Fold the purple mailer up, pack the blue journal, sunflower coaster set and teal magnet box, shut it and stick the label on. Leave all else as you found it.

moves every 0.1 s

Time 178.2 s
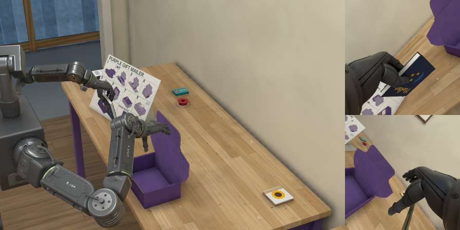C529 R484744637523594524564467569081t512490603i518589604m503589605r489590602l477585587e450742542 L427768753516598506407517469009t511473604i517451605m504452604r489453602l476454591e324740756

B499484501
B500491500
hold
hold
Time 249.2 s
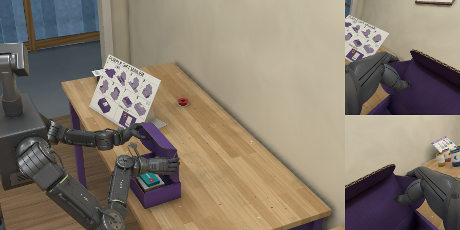C529 R498784665557534575582479447034t513518605i518565606m503563606r490562602l477563592e443786572 L474784711594533501494520402034t513482604i518435606m503437606r490438602l477438592e366789722

Ri500495500 Li500505500
Ri500492499m501494498 Li500507499m500505498r500502500
Ri500490499r500497500 Li500509499m500507498r500503500
Ri500489499m501492499 Li500510499
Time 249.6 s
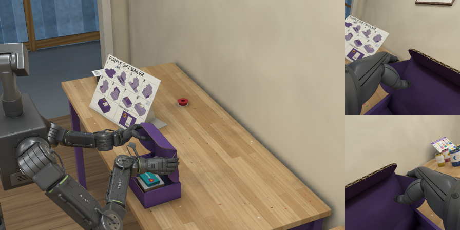C529 R497784666557533575582479447035t513518605i517567606m503565605r489563602l477563592e442787572 L474784711594533502494520402035t513482605i517434606m503436605r489437602l477438592e366790720

R498499502500498500500i500488499m500492499r500496500 L500500498500502500500i500511499m501508499r500503499
R505500490499495500500i500488498m500491498r500496499e496500485 L495501513500504500500i500512499r500504499l500499500e486501504
R513501476499491501500i500487498e495495468 L489501528500507501500m501508499e473497516
R511502467498486501500i500489498m501493499e496487453 L480502532501510502500i501510498m501507499e463490526
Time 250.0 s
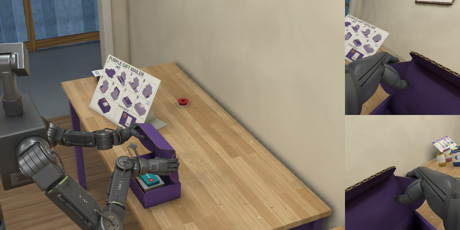C529 R498784663555534577584479449027t513518605i517557605m503558604r489560602l477563592e441787569 L473785713594533499492520402027t513482605i517443605m504442605r489440602l477437592e363791722

R503501466497484501500i500497500m501500501r500501500e498480447 L474500526501513503500i500501500m500499500r500499500
R489500477496483501500i500505501m500504501e500479455 L473499509501515503500i500495501m500496501
R479498490496484502500i500506501 L477498492501516504500i500494501
R473499503495486502500i500506501 L484498479502515505500i500496500
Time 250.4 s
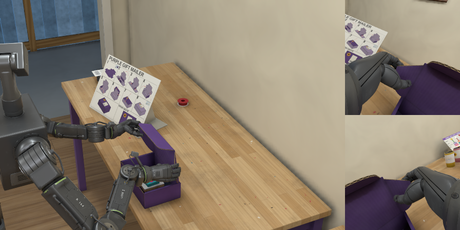C529 R498785656543536583590479463027t513518605i518557605m504558605r489560602l477563592e441781555 L466785719593536488480520404028t513482605i518442605m504441605r489440602l477437592e351785730

R472499513494488502500m500501500 L491498471502513506500i500498500m500499500
R475499521494490501500i500502500 L499499468503511506500
R479498525493490500500 L506499467504510506500
R485498526492491499500i500499500 L511498471505509506500
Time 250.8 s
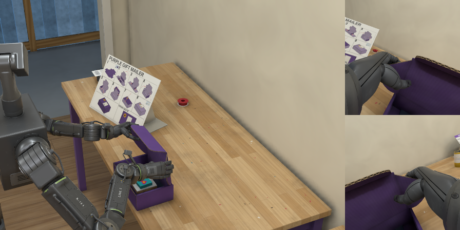C529 R490785659532542585595479475031t513518605i518562606m503561605r489561602l477563592e442781555 L464785710588542477466521408031t513482605i518439606m504439605r489439602l477437592e352784732

R491498525492492499500e513496517 L514499475506508505500e522496499
R494499519m500498500e511496514 L511499482505506504500e518496500
R495500512496495500500t500499499i500495499m501495499r501499500l500502500 L507500487503506503500t500501500m500505499r501501500l500499500
R500502496494492500500t500499500i501491499m501491499 L498501500504508505500i501510499m500509498
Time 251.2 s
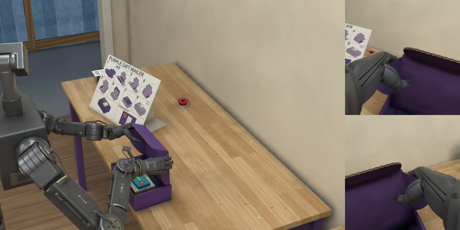C529 R488785664527549583596476483040t513518605i516571606m502570607r488566602l477563592e445779557 L467785706584549474459524412040t513482605i516429606m503430607r488434602l477437592e356783732

R507503481489488500500t500503500i501499500m501495499r502499500l500503500 L490502515506511508500t500503499i501511499m500509497r502503500l500497500
R516501470482483499500t500509499i501498500m501495498 L489501530511516513500t500503500i501512499m501511497r502504500l500498500
R526497464477480499500t500512498i500499500m500497499r500499500 L491498543515520517500t500504500i501506499m501507498r501500500l500497500
R533490465473476499500t500505499l500501500 L495491551518525521500m500499500r500498500
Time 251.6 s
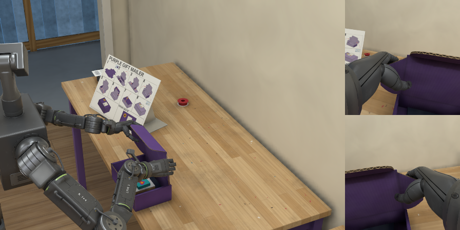C529 R491786658516561578597474501029t513524604i518568605m504565605r490565602l477566592e449769549 L464786711573560468444526421033t513485605i518440605m503439604r490437602l477434592e352773741

R536484470470473500500t500494500i500498500m499500500r500501500l500501500 L499484550519528523500i500497501m500496501
R536481481471470500500t500487501i500498500m500501500l500502500 L505481541518530523500i500495501m500495501
R534480495472469501500t500488501 L513480527517531522500
R532482517475467501500t500492501r500501500 L530481510515533521500
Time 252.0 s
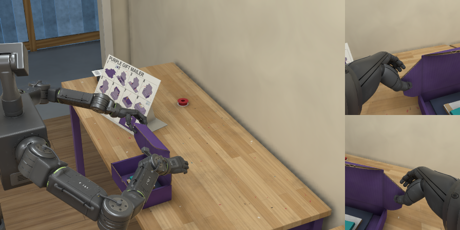C529 R502783651496582557591479537037t513516604i517566605m503565605r490565602l477567592e457749546 L464783724544582464418521447039t513487605i518436605m504435605r490434602l477433592e353753751

R527484536477467502500t499496500 L544484498513533520500
R517487536484474502500t499498500 L539487492508526514500
L525491493
L509494495502508503500t499498499
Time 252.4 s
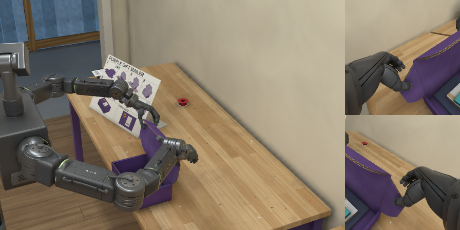C529 R508780660480591536576491564042t512511605i517565605m504565605r490566602l477568592e465741561 L475780724518591463404509475041t513488605i518435605m504434605r490434602l477433592e370745749

R497496503t500501500
Rt500502500
Lt500499500
hold
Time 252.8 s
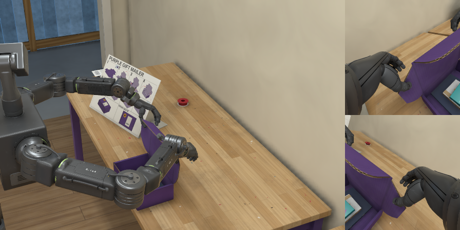C529 R508779661480592535575491566041t512511605i517565605m504565605r490566602l477568592e465740563 L475779723517592464403509477039t512486604i518435605m504434605r490434602l477433592e371745749

R500500500t500502500
Rt500503500 Lt500500501
hold
L499500499
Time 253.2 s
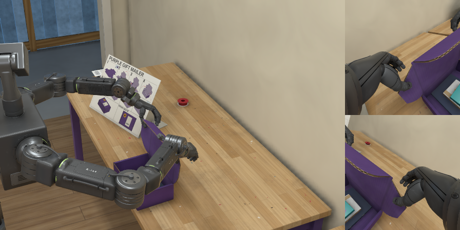C529 R508779661480592535575492566040t512512605i517565605m504565605r490566602l477568592e465740563 L475779724517592464403508477039t512487605i518435605m504434605r490434602l477433592e371745749

hold
hold
Rt500502499
L499499499
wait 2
R496502496506505502500t500501500i500499500r500495500l500495500 L495502500495495497500t500499499i500501500m500501500r500504500l500504500
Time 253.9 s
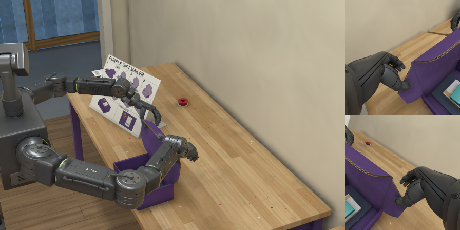C529 R508779661480592535575492566039t513514604i517565605m504565605r490566602l477568592e465740563 L475779723517592464403508477040t512487605i518435605m504434605r490434602l477433592e371745749

R494505493512510505500t500507500i500496500m500498500r500494500l500494500 L491505501489490494500t501492499i499504500r500506500l500506500
R492507490516514507500t501516498i500492499m500496499 L487507501484486491500t501483497i499508499m500504500
R491508489518515508500t501517497i500491498m500495499r500497500l500497500e489511477 L486507501483485490500t501483496i499508498m500504499e473511506
R491508490518514508500t502520494i500490497m500494498 L486507501483486491500t501480494i500510498m500505499
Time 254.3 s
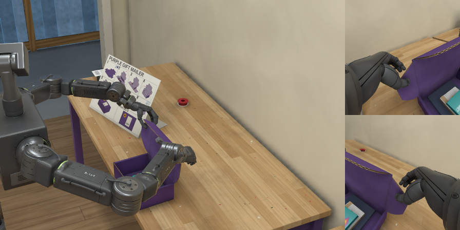C529 R507781659480585549583488555022t514525603i517558605m504562604r490560602l477562592e463743557 L473781723528585455407512465022t514474603i517442604m504438605r490440602l477438592e365748750

R492508491517513507500t501512496i500494498m500496499 L487507501483487491500t501488496i500506499
R493507491516512507500t500509497i500496499 L488507501484488492500t500491497i500504499
R493507491515512507500t500501500i500499501 L489507501485488492500t500498500i500501500
R493506492514511506500t499500500 L490506501487489493500t500497499i500501500m500501500
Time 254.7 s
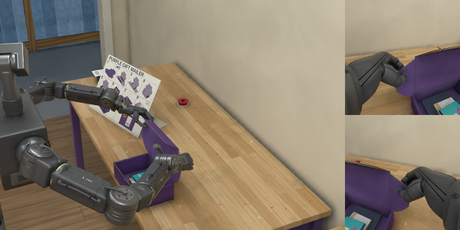C529 R505783657481573565590487541006t515537599i517552603m504558603r490559602l477561592e460747551 L470783724542573447414513450006t515463599i517448603m504441604r490440602l477439592e357751751

R493506493513510505500t500503499i500498500 L490506501488490494500t500496498i500502499
R494505494511509505500t500501499i500499499 L491506500489491494500t500489496i500509498m500508499r500502500l500502500
R494505495510509504500t500503500i500495499m500494500r500498500l500498500 L492505500490492495500t500493498i500507498m500507499r500507500l500507500
R495505495509508504500t499504499i500494499r500492500l500492500 L493505500492493496500t499493498i500508498m500506499
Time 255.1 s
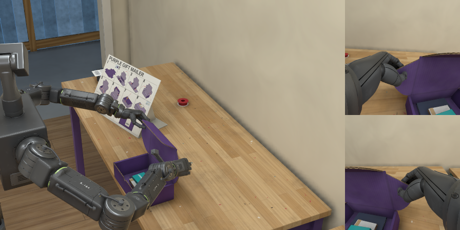C529 R503784655485564576595488530004t515537599i517551603m504557603r490559602l476561592e456753547 L468784724553563443421512440000t516460599i518448604m504447603r490443602l476441592e352756750

R496504496508506503500t500507498i500494499m500494500 L494505501493494496500t499493497i500509497
R497503497506505503500t500509496i500493498m500496499 L495505501494495497500t499491495i499512496m500504499r500504500l500504500
R498503498505504502500t500509495i499492497 L496504502495496498500r500504500l500504500
R498503499503503502500t500511495i499489496m500496499r500498500l501498500 L497504501497497499500t498490495i499513496
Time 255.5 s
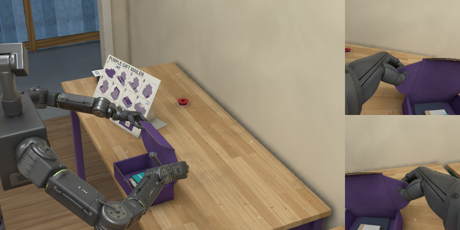C529 R502785654487557581597489523000t516539599i518550604m504551603r490552602l476553592e453757546 L467784723558557442425511435000t517460599i517449604m504449603r490449602l476447592e350760748

R499503499502502501500i499488496m500496499r500497500l500497500 L497503501498498499500m500503500l501502500
R499502499t499510496l500497500 Lt498489495m500504500r500502500l501502500
Rt499512495i499488496m500496499r500497500l500497500 Lt498488494i499513495
Ri499487495m500496499 Lt497487494m500504499r500503500l500502500
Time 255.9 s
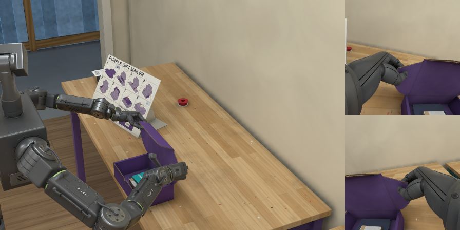C529 R502785654488555582597489521000t516540600i517550604m503550603r490549603l477550592e452759545 L466784723560555442426511434000t517460600i517450604m504450604r490451603l477450592e349761748

Rt499513494m500495499r500496498l500498500 Li499514495m500505498r500504498l500502500
Rt499514493i500486495r500495498l500498500 Lt497486493r500504498
Rm500495499
Rt499515492r500498499l500498500
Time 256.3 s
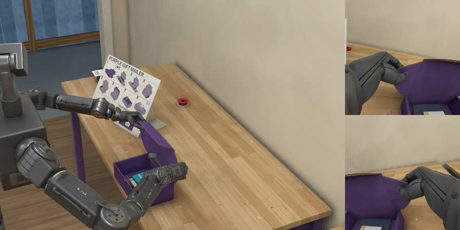C529 R502785654488555583597489521000t516539600i518549605m503549604r489548602l476547592e452759545 L466784723560555442426511434000t517460600i516451605m503451604r490452602l477452592e349761748

hold
R499502501499501500500 L499504501500499502500
R496502501499507501500 L498503498500493502500t497484492i500514494r500502499l500501500
R493500502499514501500t499516492i499485494m501494498 L496502495500485502500
R492500503499521501500 L496501493500479501500
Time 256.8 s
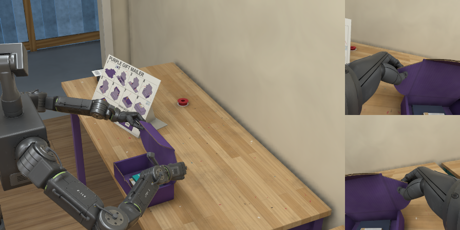C529 R501785654495556583599490513000t516539601i519549605m503548604r489548602l476546592e451762545 L466784723564556447431511428000t517460601i516451605m503451604r489452602l477453592e348764747

R492499505500524500500 L498501492500475500500
R493499507500526500500e490534522 L500501492500474500500e511536476
R493499509501526499500 L502501492499474500500t496485492i501515494m501505498
R493499510500526500500 L503501491499474500500
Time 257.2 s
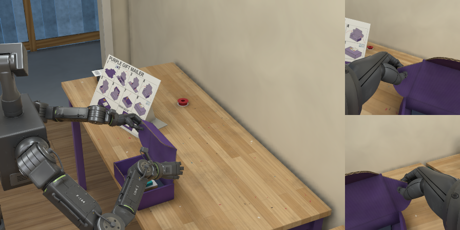C529 R500784655517556581599489487000t516540601i520549605m504548604r489548602l476546592e447772550 L466784721576556466453511413000t516459600i518450605m504451604r489452602l477453592e350774740

R493499512500525500500i497484493r500499500 L504501489499474500500
R494499514500525500500 L505501487500474500500
R494500515501525500500 L507501486500475500500r501501500
R494500516501522500500 L509501485500478500500
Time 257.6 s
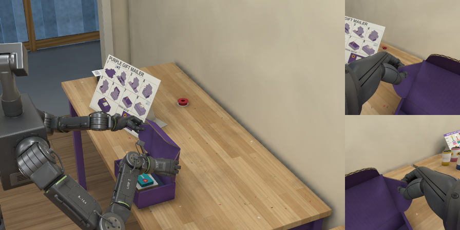C529 R499784658538556574592490461000t516540601i519550605m504548604r489547602l476546592e445781561 L467784719582555487478511403000t516459600i519450605m504451604r490452602l477453592e358784731

R494501516500519500500t498515492r501497499 L509501485499481500500
R495501513500513500500 L507502488i497517492
L505502491500493501500
hold
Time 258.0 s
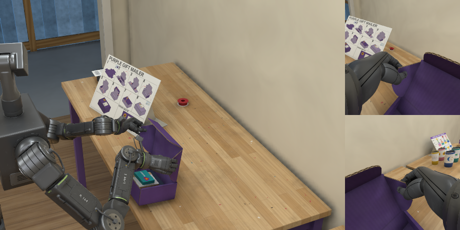C529 R498784660548555568585490449000t516539601i518550605m504548604r490545601l476546592e444785572 L469783717584555499491510401000t515459600i514449605m504451604r490452602l477453592e366788724

R498501504t498516491i498482492m500496498r500499500
hold
hold
hold
hold
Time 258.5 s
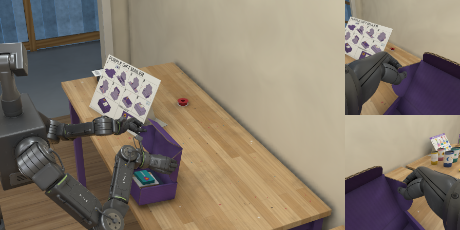C529 R498784661549555568585489448000t515540601i514550605m503548604r490546602l476546592e444786573 L469783717583555500492511401000t515459600i514449605m504451604r490452602l477453592e366788723

R499501502500499500500e496505503 L502502498500501500500t497486492i503518492e500504495
R499500502e493507504 L501501498500501499500e499507492
R498500502501499498500e491509504 L501501497500501498500r499500500e497509490
R498500502501499497500e489510503 L500501497501501497500e496509489
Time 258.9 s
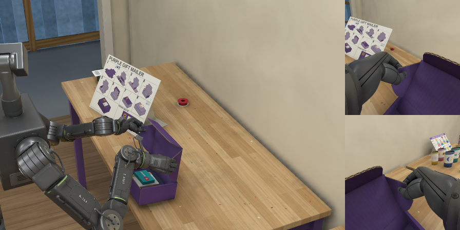C529 R498783661549554568585489448000t515540601i514550605m503548604r490546602l476546592e442787573 L469783717584554499492511401000t515459600i514449605m504451604r490452602l477453592e366790721

R497501501502499495500e487511502 L500502496502501495500e494510488
R497502501503499494500 L499502496503501494500t497486492m500505498r501503499e492511487
R497502501504499492500e484512500 L499503496504500493500e490512486
R497503501504499492500 L499504497504500492500e490511486
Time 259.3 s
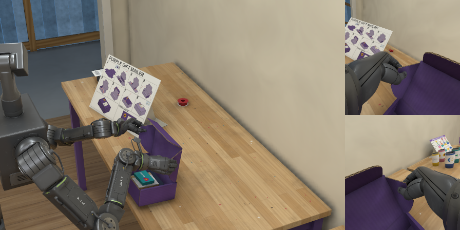C529 R498783661552549570584485448000t515540601i514550605m503548604r490545602l476546592e439790573 L469783717587549501493515401000t514459600i514449605m503451604r490453602l477453592e363793718

R497505501504500492500t499516491i503481492r499500500 L499506497504500492500e490509489
R497506501503500493500 L499507497504501493500e491507492
R497506502 L500507497
R498504503501499497500i501482492m500496499r501497499 Li503519492r499501500
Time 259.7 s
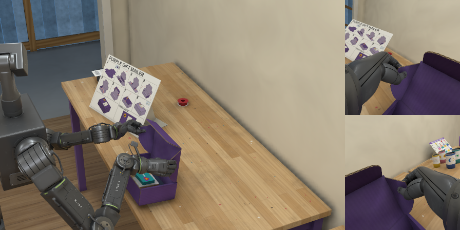C529 R498784660556542571583481447000t515540601i517550605m504548604r489545602l476546592e435793572 L468784716591542503494520402000t515459600i514449605m503451604r490454602l477453592e360795715

R499503503
hold
Ri494484493m500498499
hold
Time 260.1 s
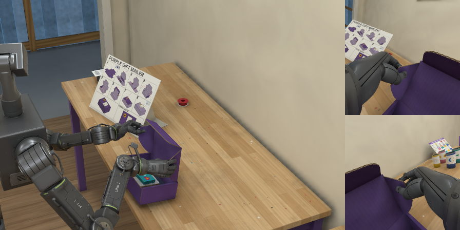C529 R498785660556542572582481447000t519539601i523550605m503546604r490543601l476546592e435793572 L468784716591541503494520402000t515459600i514449605m503451604r489454602l477453592e360796715

Ri494483492
hold
Lt496487492i503520491
R498501501 L501503497499500500500
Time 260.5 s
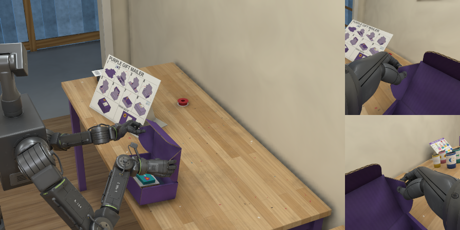C529 R498785660556541572582480447000t517540601i521551605m503547604r490544601l476546592e435793572 L468784716591541503494520402000t515459600i514449605m503451604r489454602l477453592e360796715

R495501500 L497504496499499500500e498504492
R491502498t495516491i496481492r500499500 L494504495499498500500e496508488
R489502497 L491504494499498501500e494509484
R489502497500498500500 L491504493499498501500e493510483
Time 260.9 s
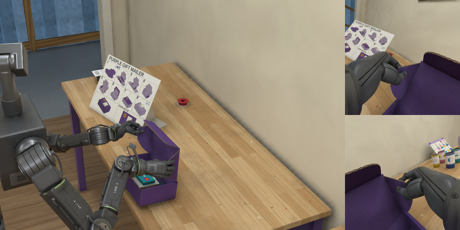C529 R496785659556541572582481447000t518539601i525550605m503547604r490544601l476546592e434793571 L466784715591541505496520402000t514459600i513450604m503451604r489453602l477453592e358797713

R489501498 L491504493e493509483
R489501499e493504496 L492504493e493509484
R490501500500498500500e491506499 L493504493e493508484
R491501502500497500500t493514493i492483492m501500500e490506500 L494504493e494507486
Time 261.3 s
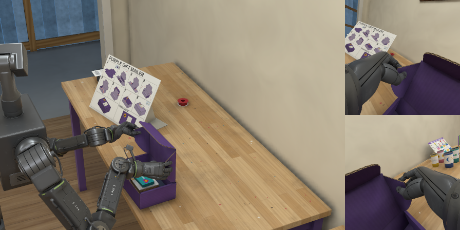C529 R493785657556541572583481447000t518539601i525550605m503547604r490544602l476546592e432794569 L463784714591541506498520402000t514459600i513450604m503451604r489453602l477453592e356800708

R491500503499496500500t492510495i492485493m500501501 L495504494499501500500
R492499504499495500500t495506497i495489496 L496504494499502500500t495491495i504515494m500504499r500501500
R493500503499495500500t501501500i502498500m500499500r500499500 L497503494499504500500t495495498i504512496m500502500
R493500503500494500500t503499500i506501500m500500499r500501500l500501500 L497502493500506501500t497497499i502508498m500501500r500501500
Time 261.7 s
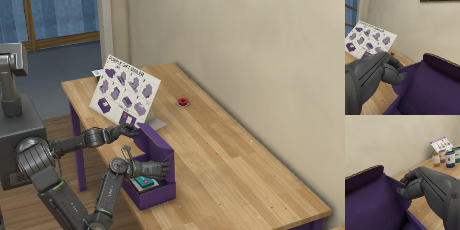C529 R491785658553541574585481450000t516537602i520551605m503548605r490543602l476546592e430795568 L461785712591541505497519402000t514460600i517449605m503451604r489453603l477453592e354801706

R493499503500493500500t502499500i504501500m500501499r500503500l500502500 L497501492500507501500t500499499i498502499r500500499
R492498503499491500500t500501499i502499499m500500499r500502500l500501500 L497500491500509501500i496500500m500500499r500499500
R491498504499490500500t500500499i501499499m500501500r500502500l500502500 L498501491500510501500t500499499i497500499m500499499r500498500l500498500
R491499505499489499500t498493501i499502500m500505501r500508500l500507500 L499501490501511501500i499502499l500499500
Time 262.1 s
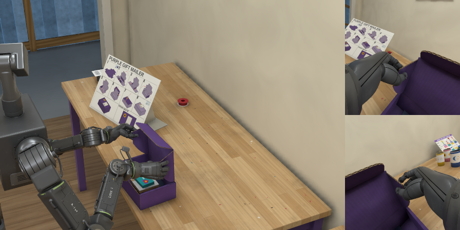C529 R489785658547542578588481456003t519536602i525554606m504548604r490546602l476548592e430794565 L461785710591542498489519402001t514461600i514446605m503449604r489452602l477453592e351800708

R490499507498487499500t495484502i498507500m500511501r500513500l500513500 L500501489502513501500t500500499i499502499m500499500r500498500l500498500
R490500509497485499500t494487502i495502499m500506501r500509500l499508500 L501501488502515501500t500504500i499499499m500496500r500495500l500495500
R491499511495482499500t496488502i494505499m500507501r500509500l501508500 L502500487503518502500t499516503i500493500m500490501r500490500l499487500
R493500513494481499500t498494501i494502499l501505500e518482486 L505500487504519504500t498521504i501492500m501489501r501491500
